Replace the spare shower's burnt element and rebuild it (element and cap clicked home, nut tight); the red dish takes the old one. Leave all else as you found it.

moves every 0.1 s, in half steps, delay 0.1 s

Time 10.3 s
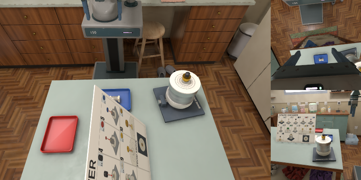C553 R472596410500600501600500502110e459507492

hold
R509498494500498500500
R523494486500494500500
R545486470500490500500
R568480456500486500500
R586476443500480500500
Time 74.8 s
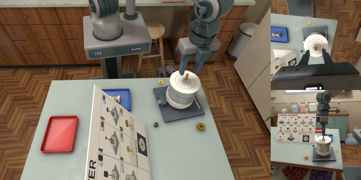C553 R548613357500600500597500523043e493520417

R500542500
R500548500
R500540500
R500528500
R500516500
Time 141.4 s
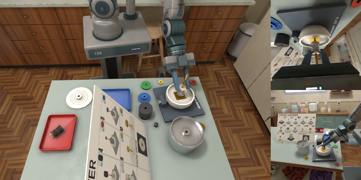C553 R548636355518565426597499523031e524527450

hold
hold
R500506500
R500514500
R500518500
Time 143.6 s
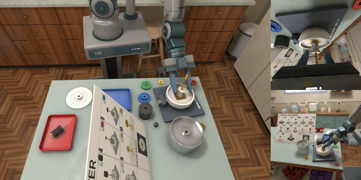C553 R549639355518565426597499522049e525529449

R496492510
R493484522
R492476531
R491474530503500499522
R490472520509500501500
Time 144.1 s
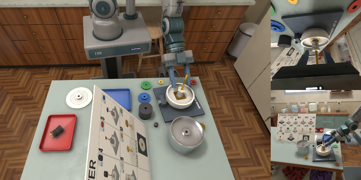C553 R547635360518564426597499522049e523526453

R482472510517500503500
R460484503525500506500
R435500502532500509500
R409514497539500510500
R398520492545500512500
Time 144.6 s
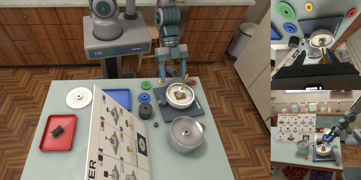C553 R538631362514579440597499522071e512519453

R402522471547500511500e451490417
R418522450550500510500
R441522429547500511500
R456520420545500512500
R470522431537500509500
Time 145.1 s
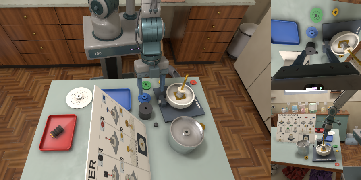C553 R517637350506597477598500522071e503518431

R481524452529500507500
R490526475523500505500
R495526490517500503500
R498520496510500504500
hold
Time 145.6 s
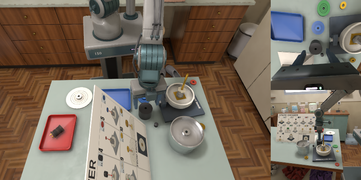C553 R513643341500600499597500522071e510530413

R500502500500500500500
hold
hold
hold
R500510500
R498518499
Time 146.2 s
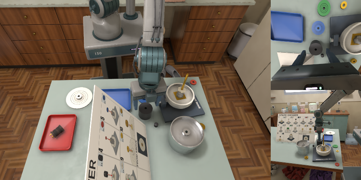C553 R513644341500600500597500522071e510531412

R498522499
R497520501
R499514502
R500508500
hold
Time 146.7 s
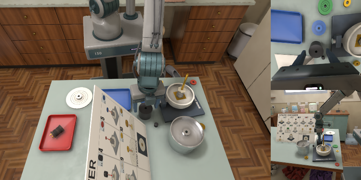C553 R513648341500600500597500522071e511533410

hold
R500500500500500500477
hold
hold
hold
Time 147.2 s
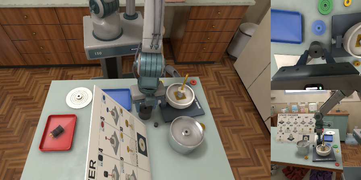C553 R513649341500600500597500522053e511533409

R500500500500500500494
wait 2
R500484500
R500466500
R503440502
R508422505e491472537
R518406509e490468546
R529402514
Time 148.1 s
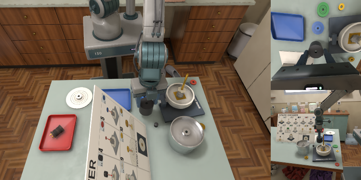C553 R514638341500600500597500522053e509529415

R542406520
R553414524
R563422528
R569426529
R572428532501500498500
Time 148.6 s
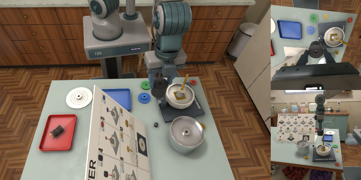C553 R525615347500600499597500522053e506522426

R572432532
R569436529
R561446527e513500520
R550468522
R537494516
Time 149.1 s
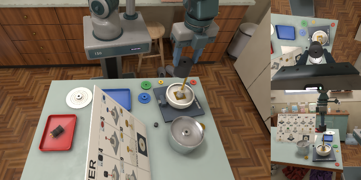C553 R544597355500600500597500522053e508520434

R522516509
R511526502
R504524500
R500516500
R497508501
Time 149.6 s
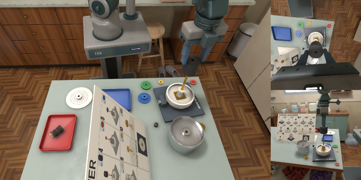C553 R549600357500600500597500522053e510521434

R498504499
R500502500
hold
hold
hold
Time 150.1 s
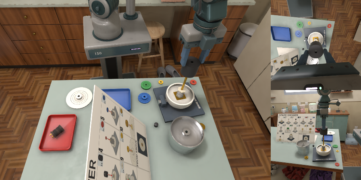C553 R549602357500600500597500522053e510521434

R498514499
R500530500
R500546500
R500550500
R500544500
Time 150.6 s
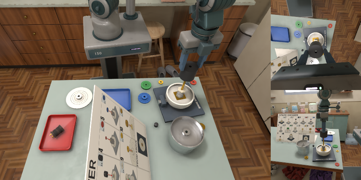C553 R549610357500600500597500522053e512523433

R500534500
R500522500
R500514500
R500508500
R500508500
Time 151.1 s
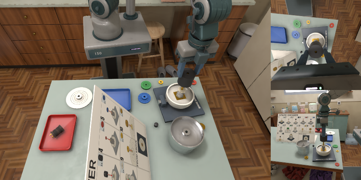C553 R549616357500600500597500522053e514524432

hold
hold
hold
R500514500
R500532500
R500550500e521516492
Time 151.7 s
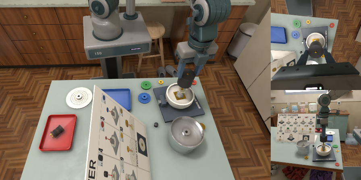C553 R549618357500600500597500522053e515525431

R500556500
R500558500
R500562500
R499546502
R499532502
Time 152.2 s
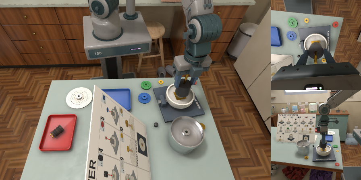C553 R549631357500600500597500522053e519529428

R500518500
R500510500
hold
hold
R500500500500500500518
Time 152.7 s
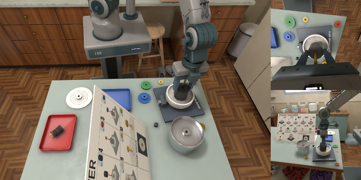C553 R548636357500600500597500522053e521531427

hold
hold
hold
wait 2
R499480502
R499458502
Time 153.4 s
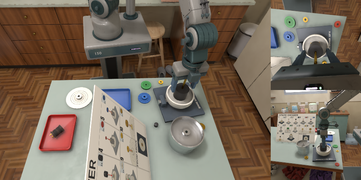C553 R549636357500600500597500522071e521531427

R499434502
R500420500
R500414500
R499418502500502500476e480482520
R501438503500508500500
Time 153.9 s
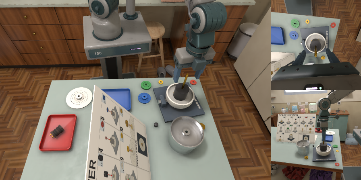C553 R549620357500600500597500522071e515525431

R506462506502516501500
R510492514502520501500
R519518522500524500500
R528546534500528500500
R536564544500534500500
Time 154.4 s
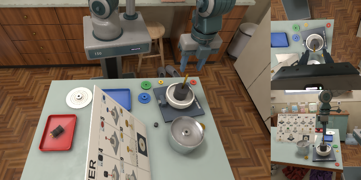C553 R551612360500600500600500509047e514524435

R540574549500538500500
R542578553500540500500
R544578554500540500500
R545580552501540498500e550534529
R543578551499540497500
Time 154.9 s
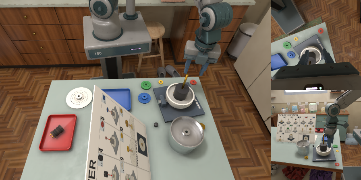C553 R560631372499600500597501476047e524529440

R542578550498540499500
R534570543500536500500
R525562532500530500500
R513548517501522498500
R505534508501514498500
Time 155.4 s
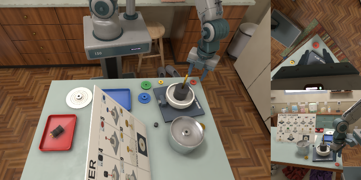C553 R570650384499600500584500446047e535539446

R502518501500508500500
hold
hold
R498500499
hold
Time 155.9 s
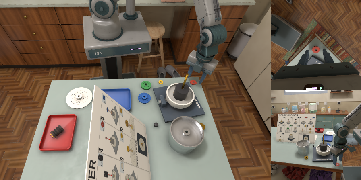C553 R571654385500600500580500440047e538541446

R500500500
R500500500
R498508499
R498518499
R498522499
R498520499
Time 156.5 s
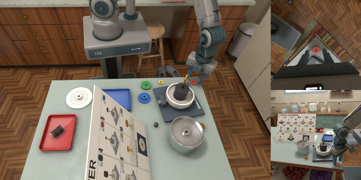C553 R570657384500600500580500440047e539543445

R498514499
R500508500
hold
hold
R500500500501500498478
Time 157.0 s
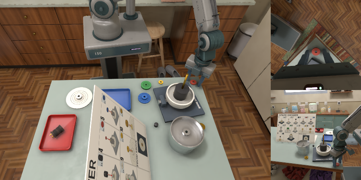C553 R570659384500600500580500440047e539544445

hold
R498500499500500500500
hold
hold
R500500500500500500496
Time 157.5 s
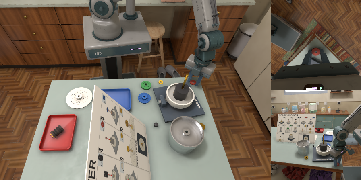C553 R570660384500600500580500440029e539543444

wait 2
R500482500500498500500
R498460499500494500500
R495432497500482500500
R491412492500470500500e463456510
R484400480500462500500e455452504
R475396468500458500500
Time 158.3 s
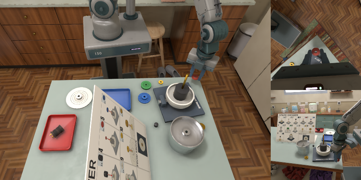C553 R570647384500600500586500450029e534537446

R465400454500458500500
R457404444500458500500
R451414438499458502500
R449418435499458502500
R449422435501460503500
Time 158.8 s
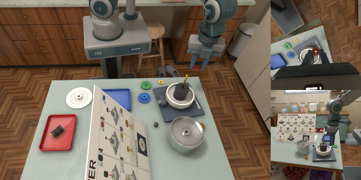C553 R561622372501600500599499485029e520526441

R451426438502462501500
R459440448500468500500
R467456458498474499500e486496481
R481482474500482500500
R491504487499486502500
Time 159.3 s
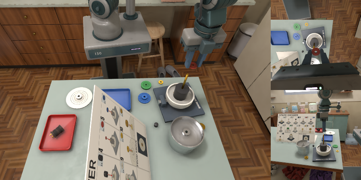C553 R550605357501600500599499516029e512523434

R498514496499492502500
R498512499
R500508500
R500506500
hold
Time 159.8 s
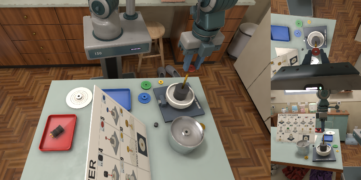C553 R549607355500600500597500522029e513523432

hold
hold
R498514503
R498526506
R500534507
R500530504
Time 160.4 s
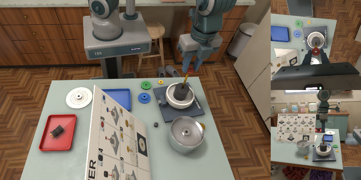C553 R548610356500600500597500522029e513524432

R499522502
R500514500
R500510500
R500510500
hold
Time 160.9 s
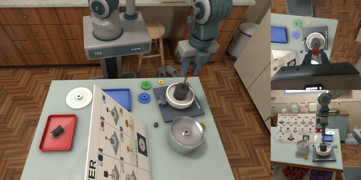C553 R549615357500600500597500522029e515524432

hold
hold
R499514502
R500532500
R500548500
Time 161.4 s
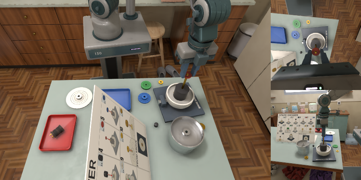C553 R548618357500600500598500522029e515525432

R500554500
R500556500
R500556500
R500544500
R500530500
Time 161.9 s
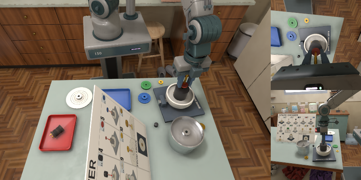C553 R548633357500600500598500522029e519529428

R500516500
R500508500
R500504500
hold
hold
R500500500500500500518
